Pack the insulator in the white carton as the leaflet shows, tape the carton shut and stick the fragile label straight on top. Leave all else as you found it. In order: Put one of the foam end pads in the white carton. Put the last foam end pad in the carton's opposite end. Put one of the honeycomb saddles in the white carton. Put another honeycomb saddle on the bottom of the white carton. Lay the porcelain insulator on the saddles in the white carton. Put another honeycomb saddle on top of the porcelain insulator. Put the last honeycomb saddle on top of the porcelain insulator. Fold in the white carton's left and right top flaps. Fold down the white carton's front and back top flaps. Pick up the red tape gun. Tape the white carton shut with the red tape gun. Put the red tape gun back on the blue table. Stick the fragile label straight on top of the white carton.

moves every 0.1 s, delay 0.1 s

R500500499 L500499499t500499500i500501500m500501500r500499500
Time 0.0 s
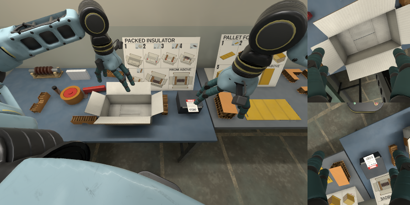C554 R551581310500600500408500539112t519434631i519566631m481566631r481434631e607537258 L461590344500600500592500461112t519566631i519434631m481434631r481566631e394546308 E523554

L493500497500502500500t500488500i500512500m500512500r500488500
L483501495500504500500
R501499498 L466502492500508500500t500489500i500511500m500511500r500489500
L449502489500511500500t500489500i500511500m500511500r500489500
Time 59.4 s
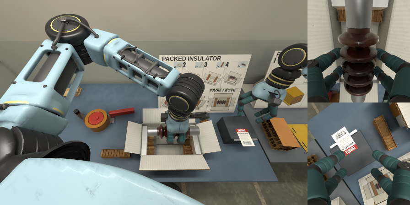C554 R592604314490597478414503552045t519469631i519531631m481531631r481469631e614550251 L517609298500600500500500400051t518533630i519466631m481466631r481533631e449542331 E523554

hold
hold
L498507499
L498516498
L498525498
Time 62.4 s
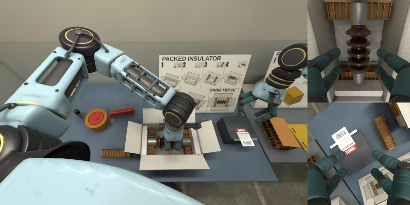C554 R592605314490597478414503552045t519469631i519531631m481531631r481469631e614550251 L516621297500600500498500400057t518536631i519463631m481463631r481537631e449547332 E523554

L483450522500516500500t500496500i500505500m500505500r500496500
L469466539500520500500t500494500i500509499m500509499r500491499
L458483552500520500500t500499500i500503500m500503500r500498500
L453493558500520501500t500493499i500511498m500510498r500489498
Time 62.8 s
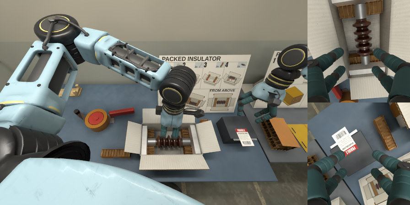C554 R592605314490597478414503552045t519469631i519531631m481531631r481469631e614550251 L510606306501600500480500402044t518530631i519470631m481470631r481530631e434543331 E523554

L453498559500519501500t500502500i500498500m500498500r500502500
L456500556500517501500e451505483
L463501546501514501500i500495501m500495501r500505501
L472501534501511501500
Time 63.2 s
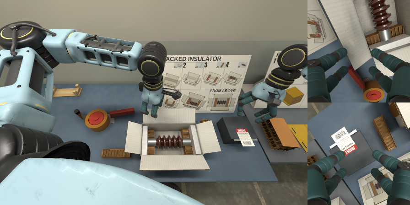C554 R592605314490597478414503552045t519469631i519531631m481531631r481469631e614550251 L497604323501600499462499408042t518530631i519472630m481472630r481528630e421545327 E523554

L482500520
L491500510
hold
hold
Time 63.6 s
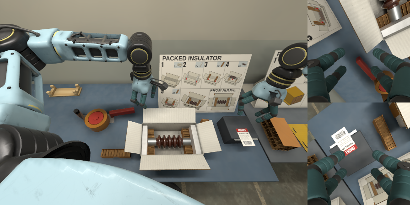C554 R592604314490597478414503552045t519469631i519531631m481531631r481469631e614550251 L490604332500600499453500412046t518531631i519469631m481469631r481531631e414545324 E523554

hold
hold
B498499504
B494495514
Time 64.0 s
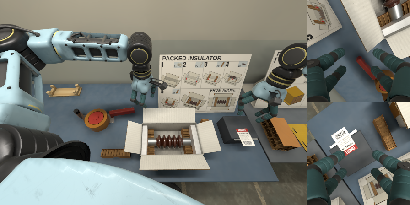C555 R592604314490597478414503552045t519469631i519531631m481531631r481469631e614550251 L490604332500600500453500412046t518531631i519469631m481469631r481531631e414545323 E523554

B487490529
B481484545
B476480557
B473477565
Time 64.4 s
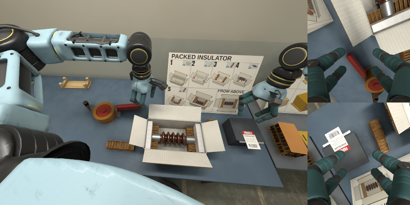C555 R592604313490597478414503552045t519469631i519531631m481531631r481469631e614550250 L490604332500600500453500412046t518531631i519469631m481469631r481531631e414545323 E523554

B471475570
B470474572
B471476570
B474478563
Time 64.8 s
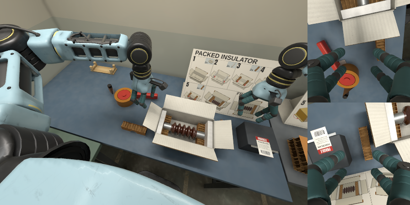C554 R592604314490597478414503552045t519469631i519531631m481531631r481469631e614550251 L490604332500600500453500412046t518531631i519469631m481469631r481531631e414545324 E523554

B478481553
B483486541
B489492526
B495497511
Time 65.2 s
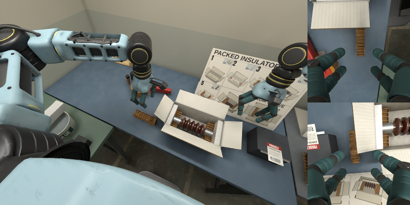C554 R592604314490597478414503552045t519469631i519531631m481531631r481469631e614550252 L490604333500600500453500412046t518531631i519469631m481469631r481531631e414545325 E523554

hold
hold
hold
hold
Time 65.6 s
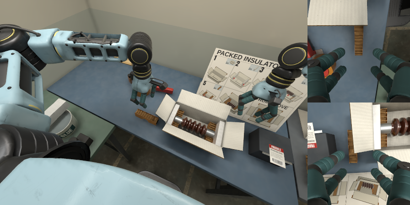C555 R592604314490597478414503552045t519469631i519531631m481531631r481469631e614550251 L490604332500600499453500412046t518531631i519469631m481469631r481531631e414545323 E523554

hold
hold
hold
E498500
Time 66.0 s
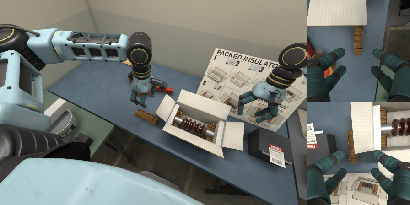C554 R592604314490597478414503552045t519469631i519531631m481531631r481469631e614550251 L490604332500600500453500412046t518531631i519469631m481469631r481531631e414545324 E523554

E481497
E452493
E421488
E404486
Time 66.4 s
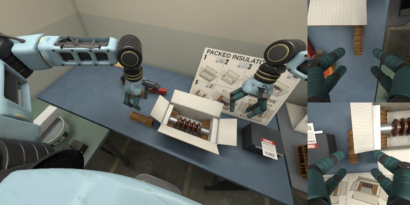C553 R579604327494597477407503537045t519469631i519531631m481531631r481469631e610550269 L475604329500600500468500405046t518531631i519469631m481469631r481531631e401545309 E513553

E408487
E434490
hold
hold
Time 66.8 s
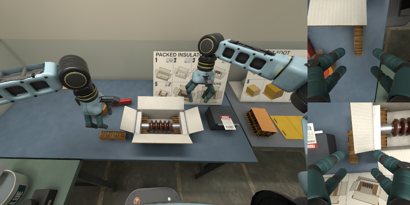C550 R546605348502597476400503506045t519469631i519531631m481531631r481469631e594551302 L447605316500600500500500400046t518531631i519469631m481469631r481531631e383546274 E495550

hold
hold
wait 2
R507503506501500501500t500501500i500499500m500499500r500501500 L500510499t500498500i500502500m500502500r500498500
R513507513503499502500t500504499i500494499m500494499r500506499 L501522499500500499500i500504500m500504500r500496500
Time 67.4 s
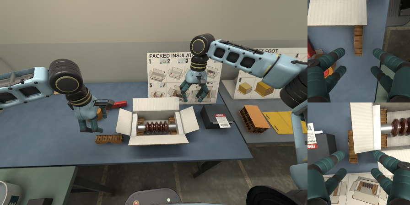C550 R544605348502597476400503504045t519469631i519531631m481531631r481469631e593551304 L445605316500600500501500400046t518531631i519469631m481469631r481531631e382546272 E494550

R518514519504499502500t500501500i500499500m500499500r500501500 L501537499500500498500t500494499i500510498m500510498r500491498
R520520520504498502500 L502546499t500499500i500503500m500503500r500498500
R516528513 L502552499501500497500i500499500m500499500r500501500
R510533504503499501500 L502554499501500497500t500501501
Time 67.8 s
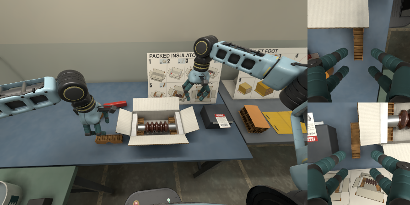C550 R549610355500598479400501503042t519470631i519529631m481529631r481471631e594554303 L446617316502600499501499400036t518528630i519475630m481475630r481525630e383552273 E494550

R504534497 L501552499501500497500e504519505
R501530494 L501548499e503515505
R500520495 L501539499501500498500
L500529499t500495500i500505500m500505500r500495500
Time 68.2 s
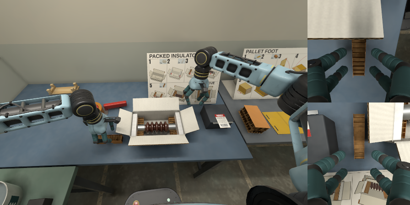C550 R551621354500598481400500502043t519470631i519529631m481529631r481471631e595558302 L446635316504600500501500400040t518528631i519472631m481472631r481528631e384558274 E494550

R500503498 L500517499m500510500r500490500
Lt500495500m500506500r500496500
Lt500495500i500505500m500504500r500496500
Lt500495500i500505500m500499500r500501500
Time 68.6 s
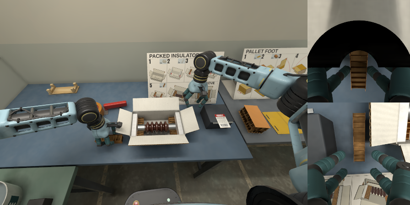C550 R551623354500598481400500502043t519470631i519529631m481529631r481471631e595558302 L446640316505600500501500400031t518523631i519476631m481478631r481522631e384559275 E494550

hold
Lt500497499i500504499m500505499r500495499
Lt500494497i500509497m500511497r500490497
L500498499i500510496m500512497r500489497
L500490499t500494498m500510497
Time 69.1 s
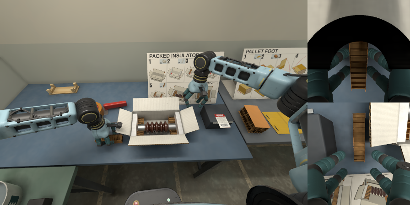C550 R551623354500598481400500502043t519470631i519529631m481529631r481471631e595558302 L446640316506600500501500400026t518521631i519478631m481479631r481521631e384559275 E494550

L500479499r500491498
L497470499
L493464498i500509498
L489462497500502501500
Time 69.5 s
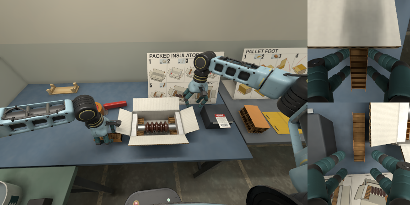C550 R551623354500598481400500502043t519470631i519529631m481529631r481471631e595558302 L446634316506600501501500400025t518521630i519479630m481479631r481521631e382556272 E494550

L488460495500506501500
L488454490501515503500e493482486
L491447484501525504500e493479485
Re498497502 L499443483501535506500
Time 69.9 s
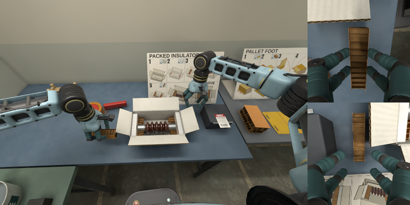C550 R551622354500598481400500502043t519470631i519529631m481529631r481471631e595558302 L442619314504600501492501400025t518521630i519479631m481479631r481521631e379551267 E494550

L510445487501541507500
L528457498500544508500
L546472510499545508500
L561486519499544508500
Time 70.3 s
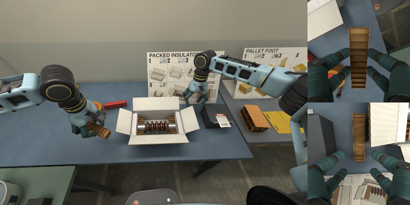C550 R551622354500598481400500502043t519470631i519529631m481529631r481471631e595556303 L446602312497600502448501414025t518521630i519479631m481479631r481521631e384543273 E494550

L569494525499543507500
L572498526499543507500e568490556
L572500526499542507500e571493548
L568507524499541507500e571498539
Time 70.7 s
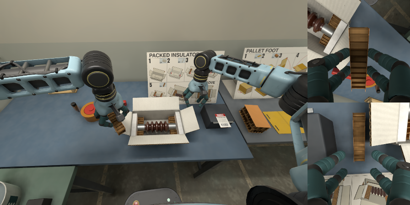C550 R551622354500598481400500502043t519470631i519529631m481529631r481471631e595556302 L468600319489599504414493450025t518521630i519479631m481479631r481521631e405540292 E494550

L560515522499539506500e566506530
L542523515499531505500e547510519
L523526508499521503500
L509520503500511501500
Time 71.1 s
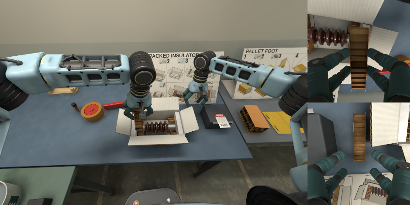C550 R551623354500598481400500502043t519470631i519529631m481529631r481471631e595557302 L486605326484598507402485489025t518521630i519479631m481479631r481521631e422542300 E494550

L502511500501505500500
hold
hold
L499500499
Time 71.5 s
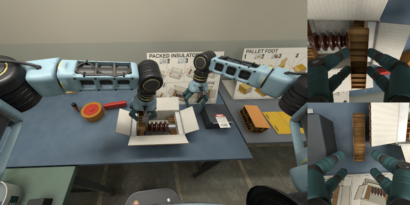C550 R551623354500598481400500502043t519470631i519529631m481529631r481471631e595557302 L488609327484598508401484495025t518521630i519479631m481479631r481521631e424544300 E494550

hold
hold
hold
R498499499 L498500499
hold
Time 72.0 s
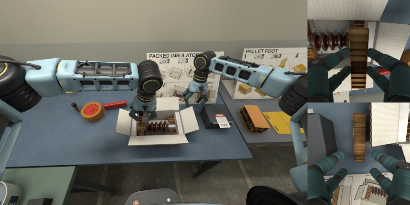C550 R551623354500598481400500502043t519470631i519529631m481529631r481471631e595557302 L487609327484598508401484495025t518521630i519479631m481479631r481521631e424544300 E494550

hold
hold
R498510496t500501500i500498500m500498500r500502500 L497506498
R498523493500501500500i500499500m500499500r500501500 L494513498
R498536491 L493518497501500500500
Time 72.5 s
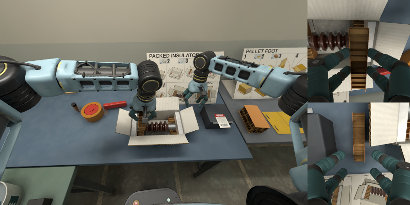C550 R550624354500598481400500502042t519470631i519529631m481529631r481471631e595558302 L487611327484598508401484495025t518521630i519479631m481479631r481521631e423545300 E494550

R498542490500501500500 L493519497
R499539491500501500500 L495516496498500499500
R499531492t500506500i500495500m500495500r500505500 L497513495494500499500
R499518495t500510500 L498513497490500499500
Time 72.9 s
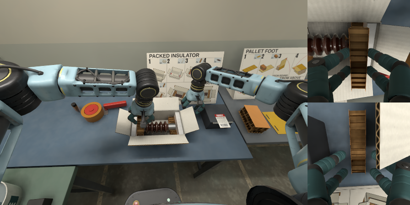C550 R550637351499598481400500504041t519471631i519528631m481528631r481472631e594563302 L485617326484598508401485495025t518521630i519479631m481479631r481521631e422548300 E494550

R499508497t500505500i500495500m500495500r500505500 L498516501489500500500
Rt500506500i500495500m500495500r500506500 L498520503491500500500
Ri500495500m500495500r500505500 L498523502494500500500
Rt500503499i500496499m500496499r500503499 L497521500
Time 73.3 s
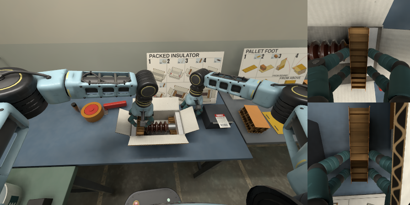C550 R550641350499598481400500504028t519479631i519523631m481523631r481478631e594564302 L485622326484599496401484497025t518521630i519479631m481479631r481521631e423553301 E494550

Rt500506498i500492497m500492497r500507497 L497517499t500496499i500507498m500507498r500493498
Rt500507497i500489496m500489496r500510496 L498510499t500499499i500502499m500502499r500498499
Rm500490497 L499505499500500500500t500501500i500499500m500499500r500501500
L499501499t500503500i500497500m500497500r500503500
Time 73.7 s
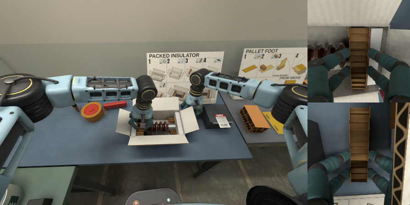C550 R550641350499598481400500504025t519480631i519522631m481521631r481480630e594564302 L484628326484599495401484497026t518521630i519479631m481479631r481521631e424555301 E494550

Lt500503500i500497500m500497500r500503500
Rr500508498
Li500498500r500502500
Lt500501500m500498500r500503500
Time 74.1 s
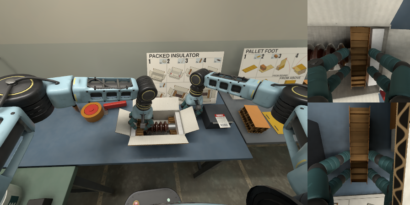C550 R550641350499598481400500504025t519480630i519521631m481521631r481480630e594564302 L484628326484599494401484497032t518524630i519476631m481476631r481524631e424555301 E494550

R499498499
R499490501 Lt500502500i500499500r500503500
R500480503 Lt500501501r500502501
R503469505 Lr500502501
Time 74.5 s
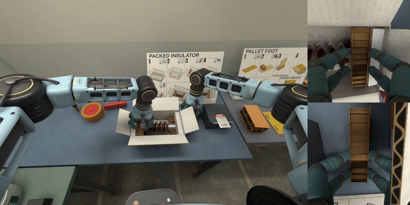C550 R550639351499598481400500504025t519480630i519521631m481521631r481479630e594563302 L484628326484599494401484497034t518525630i519475631m481474631r481526630e424555301 E494550

R506463506 L498499499
R509459506 L496496499
R510457506500500499500 L493491499
R508450504501500497500e501491501 L494479499e494487498
